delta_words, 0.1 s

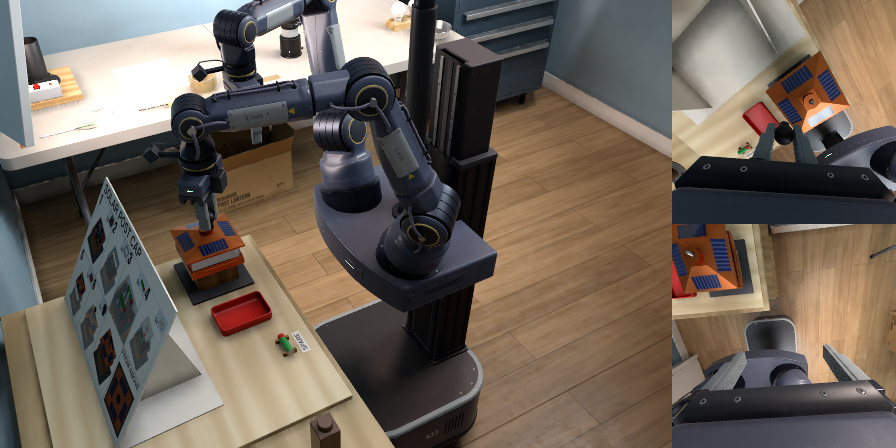R -209 713 1248, 0 100 0, -47 0 88, 110. L -259 765 977, 0 100 0, 21 0 98, 25. Base. Camera 978, -1 62 78, 100 1 0

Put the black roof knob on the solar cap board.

R left 5 down 5 near 16 tipaway 0 close 7 L right 20 down 3 near 43 cw 9 close 6
